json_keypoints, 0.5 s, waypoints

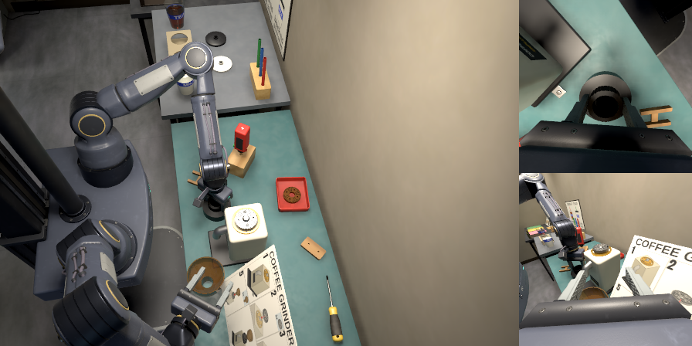R 340 -295 252, 59 76 -26, 79 -62 0, 72. L 381 26 49, 0 0 -100, -67 74 0, 58. Base. Camera 338 -600 1281, 15 50 -85, 98 -20 5
{"right": {"points": [268.4, -386.6, 283.2, 303.5, -266.9, 252.4, 375.9, -323.4, 252.0]}, "left": {"points": [380.7, 26.1, 168.9, 354.4, 54.9, 49.0, 406.8, -2.5, 48.9]}, "base": [0.0, 0.0, 0.000]}

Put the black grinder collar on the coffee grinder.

{"right": {"points": [268.4, -386.5, 283.3, 303.5, -266.8, 252.5, 375.9, -323.3, 252.1]}, "left": {"points": [381.0, 26.5, 216.7, 358.2, 51.4, 96.6, 403.9, 1.3, 96.7]}, "base": [-0.1, 0.1, 0.000]}
